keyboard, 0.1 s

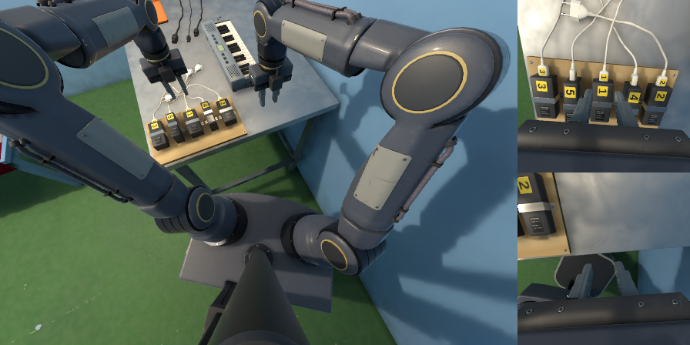R 32 438 422, 0 100 0, 92 0 40, 34. L -270 448 464, 0 100 0, 91 0 41, 32. Camera 571, 0 93 36, 100 0 0

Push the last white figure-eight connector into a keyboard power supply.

L> r2 s1
